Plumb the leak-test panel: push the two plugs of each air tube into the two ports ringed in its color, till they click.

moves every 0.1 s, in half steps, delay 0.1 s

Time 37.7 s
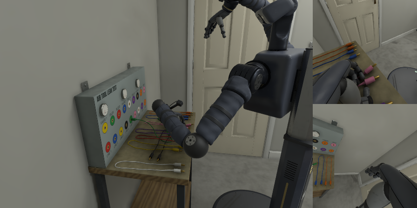C521 R579507531500600500436500577096t515488623i521606624m504606625r487607622l472604602e661478555 L531628488541590484463500407011t518472607i518435608m506456574r490460566l479461559e531599404

hold
L500500500502500507500
L501496501504500513500i499500501
L504496499506500511500
L510498496
L513500496
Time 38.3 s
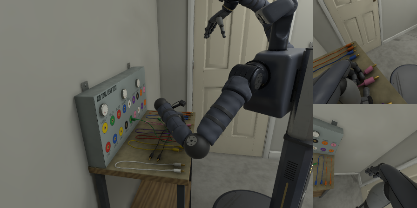C521 R579507531500600500436500577096t515488623i521606624m504606625r487607622l472604602e661478555 L532627488535593487463501407012t518472607i517434608m506456574r490460566l479461559e532599402

L514502497
L507504498497500494500
L503506500493500487500
L500504500494500489500
hold
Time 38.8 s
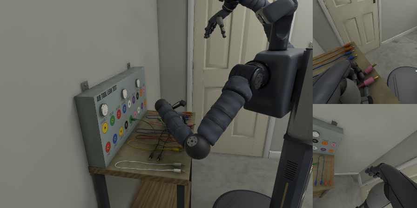C521 R579507531500600500436500577096t515488623i521606624m504606625r487607622l472604602e661478555 L534627488541590484463500407011t518472607i517435608m506456574r490460566l479461559e532599402

hold
hold
hold
hold
Li500500499
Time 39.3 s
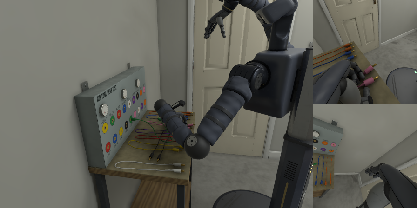C521 R579507531500600500436500577096t515488623i521606624m504606625r487607622l472604602e661478555 L534627488541590484463501407011t518472607i517434608m506456574r490460566l479461559e532599402

hold
hold
hold
Li500500501
Li499500501
hold
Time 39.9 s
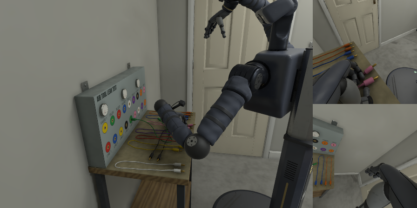C521 R579507531500600500436500577096t515488623i521606624m504606625r487607622l472604602e661478555 L534627488541590484463500407011t518472607i518434607m506456574r490460566l479461559e532599402

hold
L500500500503500508500
L503496500504500513500
L507496496504500510500
L511500494500500503500
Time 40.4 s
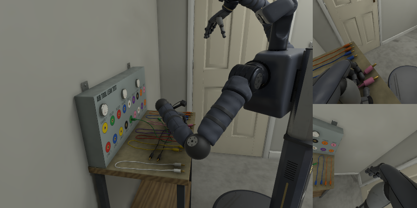C521 R579507531500600500436500577096t515488623i521606624m504606625r487607622l472604602e661478555 L534627488536592486463500407012t518472607i517434608m506456574r490460566l479461559e533599400

L507504496496500493500
L503506500496500487500
L501504501496500490500
hold
L500502500
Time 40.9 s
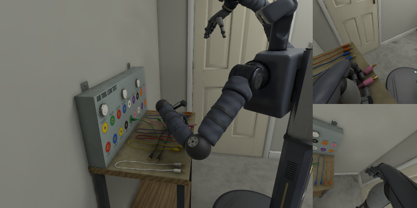C521 R579507531500600500436500577096t515488623i521606624m504606625r487607622l472604602e661478555 L536627487541590484463500407011t518472607i517435608m506456574r490460566l479461559e533599401

hold
hold
hold
hold
Li500500501
hold
hold
Li499500501
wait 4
Lt500495500i501506500
